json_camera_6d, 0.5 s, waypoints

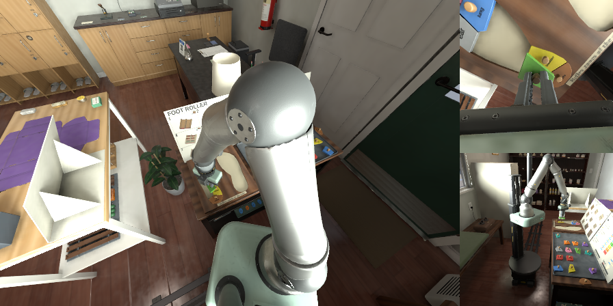R -89 139 696, 0 58 81, 89 37 -27, 11. Base. Head 10 54. Camera 734, 0 -59 -81
{"arm": {"position": [-0.089, 0.139, 0.696], "rotation": [0.456, -0.722, 0.520, 0.890, 0.370, -0.267], "gripper": 0.011}, "base": [0.000, 0.000, 0.000], "head": [0.169, 0.943]}

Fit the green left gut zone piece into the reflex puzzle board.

{"arm": {"position": [-0.105, 0.150, 0.698], "rotation": [0.468, -0.715, 0.520, 0.884, 0.381, -0.271], "gripper": 0.000}, "base": [0.000, 0.000, 0.000], "head": [0.169, 0.943]}
